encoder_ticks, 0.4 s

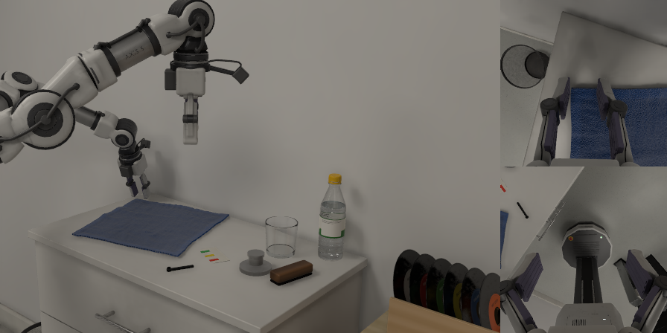R joints 121 -22 3 12 -116 24, 633 8 384, 0 0 -100, 0 -100 0, 96. L joints 152 75 84 -94 -54 68, 462 744 31, 16 32 -93, 89 -45 0, 33. Torso joints 620. Camera 656 -1179 672, 7 96 -28, 100 -7 2
3422,1803,2080,2185,733,2321,96,3783,2897,3005,982,1431,2825,33,620

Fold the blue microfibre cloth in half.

3422,1803,2080,2185,733,2321,96,3755,2889,3001,989,1457,2831,33,620
